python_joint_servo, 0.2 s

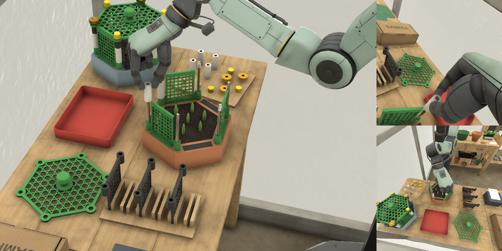R joints 55 24 87 32 -82 -39, 530 -422 210, 10 8 -99, 98 -19 8, 3, tips 20 41 148, 22 71 150, 8 54 76, -14 52 67. Torso joints 785. Camera 939 583 1038, -35 -66 -67, -90 44 3
arm.servo_j([0.964, 0.412, 1.512, 0.555, -1.431, -0.677])
arm.gripper.move(0.003)
arm.move_thumb(0.020, 0.041, 0.148)
arm.move_index(0.022, 0.071, 0.150)
arm.move_middle(0.008, 0.054, 0.076)
arm.move_ring(-0.014, 0.052, 0.067)
torso.move(0.785)

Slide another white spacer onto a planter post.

arm.servo_j([0.964, 0.394, 1.441, 0.563, -1.354, -0.724])
arm.gripper.move(0.000)
arm.move_thumb(0.022, 0.052, 0.145)
arm.move_index(0.023, 0.060, 0.146)
